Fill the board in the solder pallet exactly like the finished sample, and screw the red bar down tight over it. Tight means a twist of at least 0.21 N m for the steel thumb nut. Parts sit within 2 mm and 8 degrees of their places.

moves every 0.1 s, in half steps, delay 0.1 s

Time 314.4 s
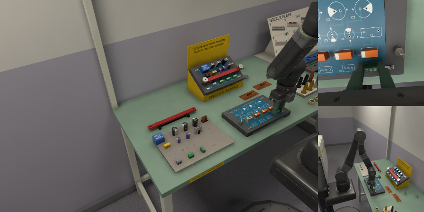C538 R625672447500600500588500547027e618526418

R475438483502496501500
R448456470500490500510
R423478460500476500500
R410494451500460500500
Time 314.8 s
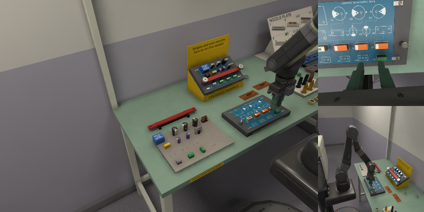C538 R617660443500600500585500552027e620520402

R404500449499452502500
R405500448499448502500
R405500448499448502500
R405500448499448502500
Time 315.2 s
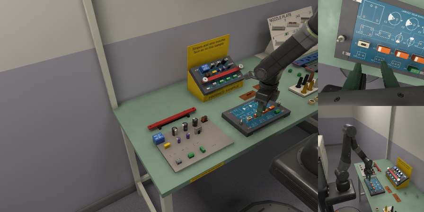C538 R597660432500600501562499578037e613519394

R404500449499448502500
R404500449499446502500
R404500449499446502500
R405502448497448501500
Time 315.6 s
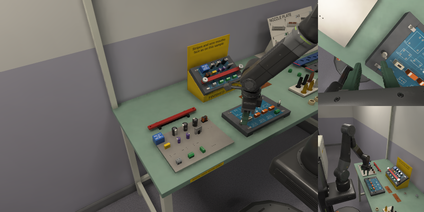C538 R576660422500600501527499596037e605520388

R405504448497448501500
R404506449499448502500
R406508450499448502500
R406510450499448502500
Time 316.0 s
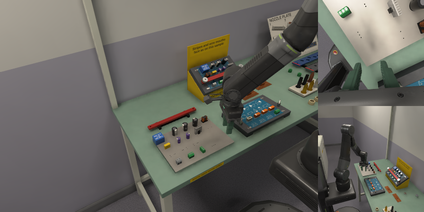C538 R556661411500600500490500599037e595522384

R406516450499450502500
R412522452499456502500
R433534464499470502500
R456540475499484502500
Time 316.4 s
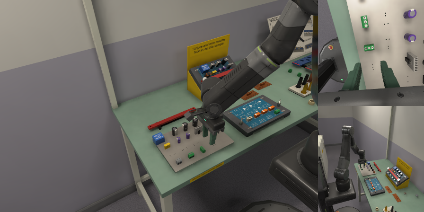C538 R536665401500600500457500590037e583527379

R481528489
hold
hold
R503498499500500500500
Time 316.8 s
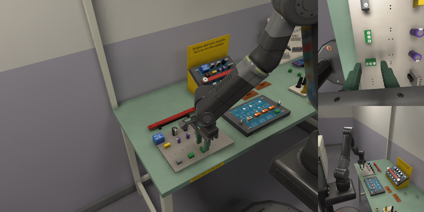C538 R532670399500600500453500588037e575532378

hold
R500502500
R502514501
R503526499
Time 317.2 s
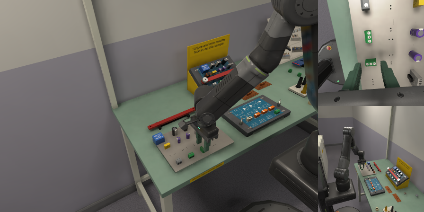C538 R532670399500600500453500588037e575532378

R503528499
R503522499
hold
R503502499
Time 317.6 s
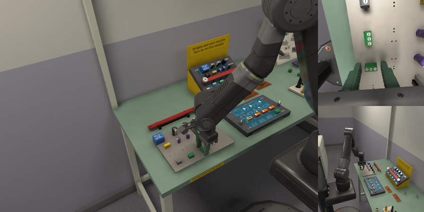C538 R532676399500600500453500588037e571535379

hold
R502500501500500500463
hold
hold
hold
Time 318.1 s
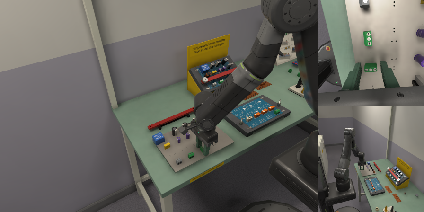C538 R532676399500600500453500588036e570535379

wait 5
R503498499
R504498501
hold
hold
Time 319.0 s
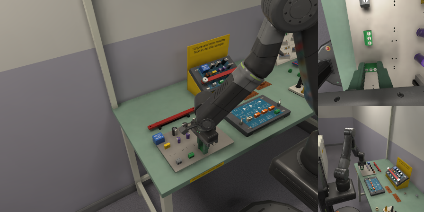C538 R532676399500600500453500588022e570535379

R503488499
R506476502
R525456512500508500500
R546442524500520500500
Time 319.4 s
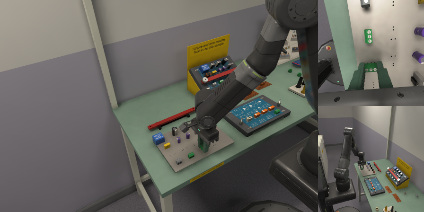C538 R533672399500600500453500588022e572534379

R572448537500536500500
R588464545500548500500
R594478550500554500500
R596486551501556498500
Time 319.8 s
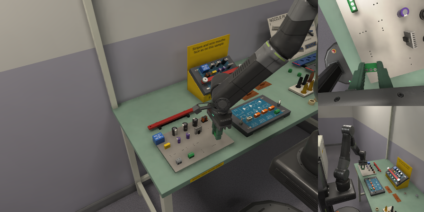C538 R549663407499600499481501598022e588525381

R598490552501558498500
R598494552501556498500
R599498553501556498500
R597500554501556498500
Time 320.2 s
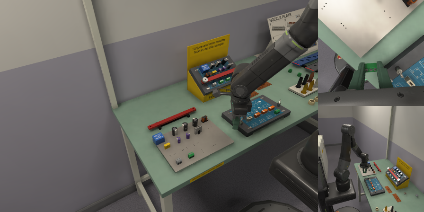C538 R570661418500600499523501597022e599521386

R598500552501558498500
R598502552501558498500
R598506552503556499500
R597508554503556499500
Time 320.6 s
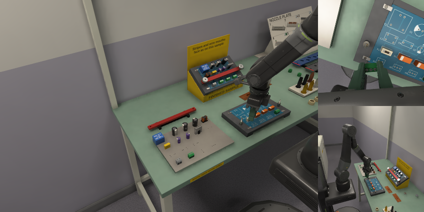C538 R591661429500600499561501579022e608520392

R598512552501554498500
R593520549501548498500
R572532539501532498500
R547538527501516498500
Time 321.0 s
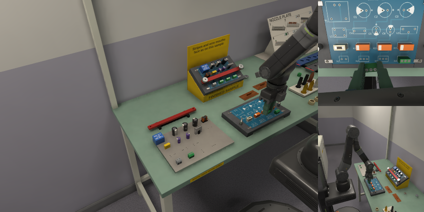C538 R611665439499600500586501551022e614521401

R523528513501506498500
hold
hold
hold
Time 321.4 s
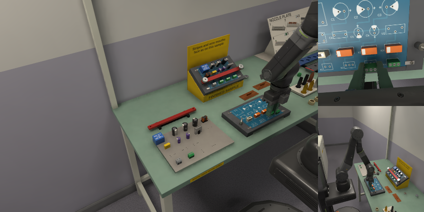C538 R615669442500600500588500547022e613524410

hold
hold
hold
R498500499
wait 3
R500504500
R501506498
